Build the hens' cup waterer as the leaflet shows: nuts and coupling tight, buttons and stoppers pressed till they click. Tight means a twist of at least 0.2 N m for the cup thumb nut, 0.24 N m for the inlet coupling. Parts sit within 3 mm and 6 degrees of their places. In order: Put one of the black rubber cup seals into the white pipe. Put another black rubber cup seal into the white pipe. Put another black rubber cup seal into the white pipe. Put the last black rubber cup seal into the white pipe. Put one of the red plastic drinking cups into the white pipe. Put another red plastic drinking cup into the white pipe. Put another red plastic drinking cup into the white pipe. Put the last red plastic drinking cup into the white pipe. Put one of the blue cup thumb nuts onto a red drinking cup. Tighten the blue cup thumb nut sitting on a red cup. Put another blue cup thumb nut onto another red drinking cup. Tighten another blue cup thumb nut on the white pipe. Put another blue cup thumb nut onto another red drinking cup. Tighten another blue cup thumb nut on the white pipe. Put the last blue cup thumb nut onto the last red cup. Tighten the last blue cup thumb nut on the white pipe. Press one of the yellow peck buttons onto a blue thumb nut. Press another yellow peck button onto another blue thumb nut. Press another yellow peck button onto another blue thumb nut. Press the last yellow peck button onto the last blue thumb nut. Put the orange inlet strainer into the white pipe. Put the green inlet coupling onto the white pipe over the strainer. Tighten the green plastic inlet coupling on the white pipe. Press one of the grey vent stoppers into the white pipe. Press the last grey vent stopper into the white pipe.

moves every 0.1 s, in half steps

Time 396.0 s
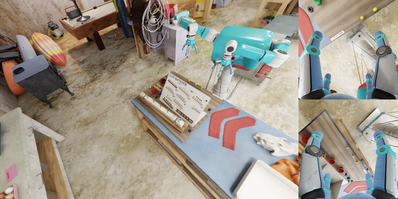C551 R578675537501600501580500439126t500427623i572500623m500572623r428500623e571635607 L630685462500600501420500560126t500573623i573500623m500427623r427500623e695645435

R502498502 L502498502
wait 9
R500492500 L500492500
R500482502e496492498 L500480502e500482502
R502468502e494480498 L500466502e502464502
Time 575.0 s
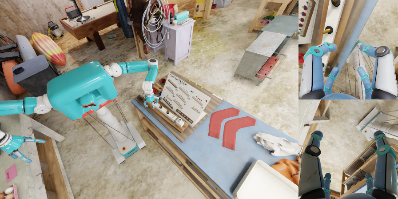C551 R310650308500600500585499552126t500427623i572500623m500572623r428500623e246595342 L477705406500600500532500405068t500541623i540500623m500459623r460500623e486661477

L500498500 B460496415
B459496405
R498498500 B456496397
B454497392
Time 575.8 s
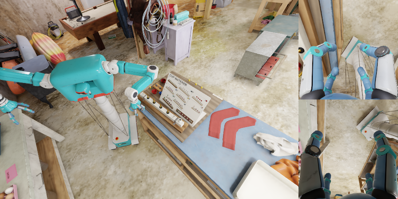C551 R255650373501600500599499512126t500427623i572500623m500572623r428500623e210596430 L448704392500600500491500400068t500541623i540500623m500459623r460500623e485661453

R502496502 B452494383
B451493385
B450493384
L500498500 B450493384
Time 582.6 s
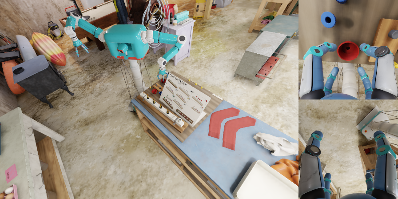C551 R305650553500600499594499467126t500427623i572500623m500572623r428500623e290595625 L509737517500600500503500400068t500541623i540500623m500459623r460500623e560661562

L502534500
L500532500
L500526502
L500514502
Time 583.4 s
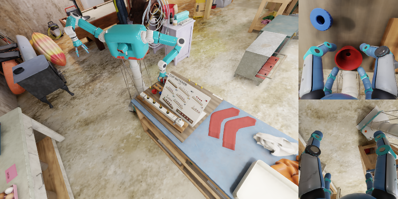C551 R305650553500600499594499467126t500427623i572500623m500572623r428500623e290595625 L509745517500600500503500400068t500541623i540500623m500459623r460500623e559667563

hold
Lt500495500i495500500m500505500r505500500
hold
Lt500495500
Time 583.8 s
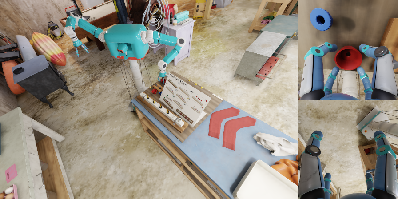C551 R305650553500600499594499467126t500427623i572500623m500572623r428500623e290595625 L509745517500600500503500400063t500538623i538500623m500462623r462500623e559667563

Lt500495500i495500500m500505500r505500500
Lt500496500i496500500m500505500
Lt500496499i495500499m500505499r505500499
Lt500498500i498500500m500502500r502500500
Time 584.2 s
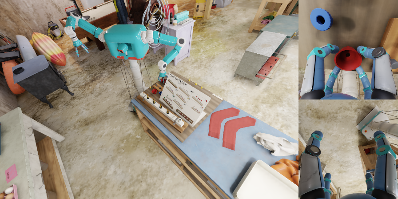C551 R305650553500600499594499467126t500427623i572500623m500572623r428500623e290595625 L509745517500600500503500400054t500533623i534500623m500466623r466500623e559667563

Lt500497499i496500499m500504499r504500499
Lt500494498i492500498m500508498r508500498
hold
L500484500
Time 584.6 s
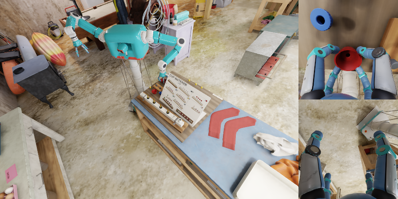C551 R305650553500600499594500467126t500427623i572500623m500572623r428500623e290595625 L509745517500600500503500400052t500532622i533500622m500467623r468500622e559667563

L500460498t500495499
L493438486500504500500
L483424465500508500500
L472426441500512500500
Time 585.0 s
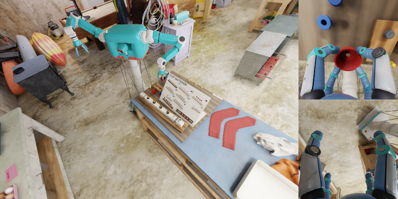C551 R305650553500600499594499467126t500427623i572500623m500572623r428500623e290595625 L507733513500600500500500400052t500532623i533500622m500467622r468500622e560660558

L463438421500516500500
L460446414500516500500t500495499i493500499m500507499r507500499
L458448414500516500500t500504501i505500502m500495502r495500502
L459452418500516500500t500505501i506500502m500494502r494500502
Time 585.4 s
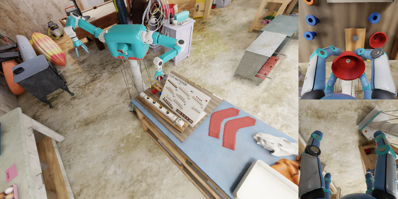C551 R305650553500600499594499467126t500427623i572500623m500572623r428500623e290595625 L499721495500600500488500401043t500528622i528500622m500472622r472500622e554662540

L474468447500510502500t500506502i507500502m500493502r493500502
Lt500502501i502500501m500497501r497500501
Lm500499500r499500500
L500498502500500500500i499500500m500501500r501500500
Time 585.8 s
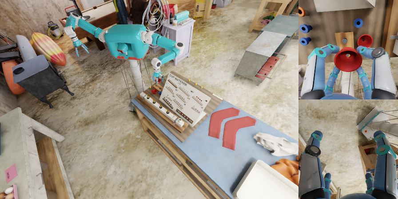C551 R305650553500600499594499467126t500427623i572500623m500572623r428500623e290595625 L495717488500600501484500401054t500533624i533500624m500466624r467500624e551663533

hold
L500498500
hold
hold
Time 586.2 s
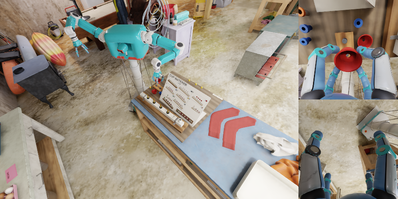C551 R305650553500600499594499467126t500427623i572500623m500572623r428500623e290595625 L495717488500600501484501401053t500533624i533500624m500467624r467500624e551663533

hold
hold
L491490476
L482484451
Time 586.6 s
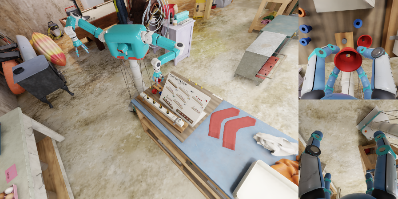C551 R305650553500600499594500467126t500427623i572500623m500572623r428500623e290595625 L495716486500600501484501401053t500533624i533500624m500467624r467500624e550664531

L475478425498500500500
L474472407
L478468401
L482468399498500500500
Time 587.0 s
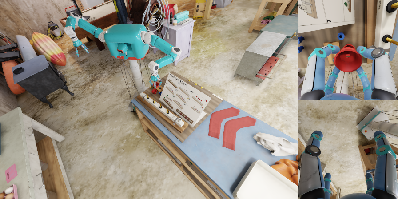C551 R304650553500600499594500467126t500427623i572500623m500572623r428500623e290595625 L489711466500600500484500401053t500533624i533500624m500467624r467500624e539666517

L484468399
L484468399
L484478399
L482490403496500500500
